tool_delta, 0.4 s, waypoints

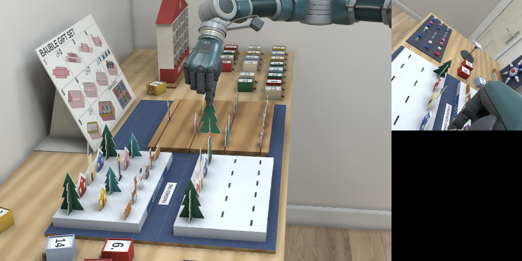R 19 467 1269, -3 99 -11, -32 -11 -94, 0, tips 15 39 124, 17 51 126, 7 45 62, -10 42 56, -22 42 51. Base. Camera 654, -1 39 92, 100 2 0

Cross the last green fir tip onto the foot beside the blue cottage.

R499497524499501500500t501510496i502489496m500500500r500500500l501499501 B500500500
